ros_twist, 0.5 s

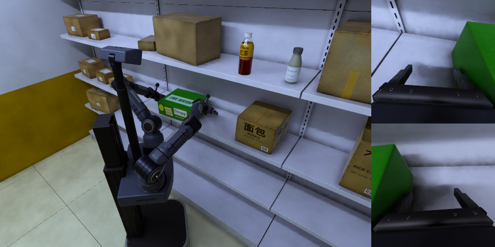R 491 434 989, 47 58 -67, 77 -63 0, 107. L 141 707 994, 50 62 -61, 78 -63 0, 107. Camera 230 -1009 1880, 4 83 -56, 100 -8 -5

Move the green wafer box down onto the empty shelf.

right_twist: {linear: {x: 0.000, y: 0.000, z: 0.042}, angular: {x: -0.01, y: 0.00, z: 0.01}}
right_gripper: {position: 0.110}
left_twist: {linear: {x: 0.002, y: -0.001, z: 0.042}, angular: {x: 0.00, y: 0.00, z: 0.00}}
left_gripper: {position: 0.110}
